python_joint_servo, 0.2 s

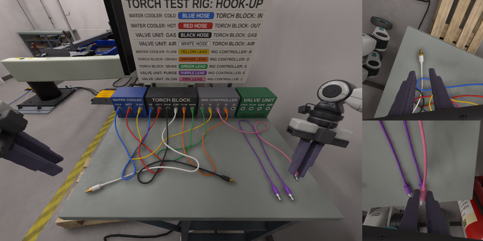R joints 97 65 -104 88 111 -101 -138, 380 -378 78, -39 16 -91, -34 -94 -2, 13. L joints 80 87 -59 127 106 -96 -14, 337 329 179, 10 -17 -98, 84 54 0, 27. Torso joints 371. Base. Head 1 41. Camera 155 1 488, 76 1 -65, 1 -100 0
right.servo_j([1.697, 1.133, -1.814, 1.535, 1.934, -1.758, -2.400])
right.gripper.move(0.013)
left.servo_j([1.405, 1.516, -1.032, 2.223, 1.849, -1.680, -0.251])
left.gripper.move(0.027)
torso.move(0.371)
base.move(0.000, 0.000, 0.000)
head.move(0.010, 0.710)

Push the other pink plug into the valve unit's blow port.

right.servo_j([1.681, 1.103, -1.762, 1.462, 2.030, -1.665, -2.072])
right.gripper.move(0.000)
left.servo_j([1.405, 1.515, -1.032, 2.223, 1.849, -1.681, -0.251])
